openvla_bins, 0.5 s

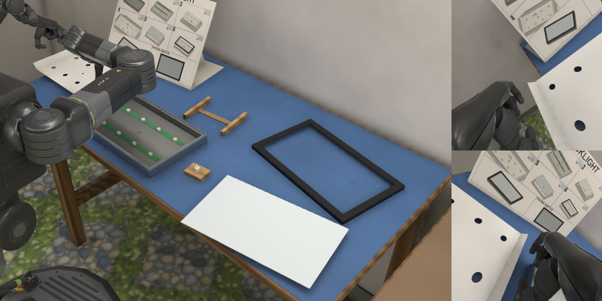R -377 -225 1734, 0 78 63, 69 -45 56, 30, tips 16 15 107, 16 78 108, 6 43 74, -10 40 66, -21 39 60. L -634 -381 1924, 0 78 63, -69 45 -56, 30, tips 15 -15 107, 16 -78 107, 7 -43 74, -10 -41 66, -22 -39 60. Base. Camera 971, 0 -78 -63

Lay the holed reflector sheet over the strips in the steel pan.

129 129 127 128 128 128 80 128 128 128 128 128 128 128 128 128 128 128 128 128 128 128 129 129 127 128 128 128 81 128 128 128 128 128 128 128 128 128 128 128 128 128 128 128 128 128 128
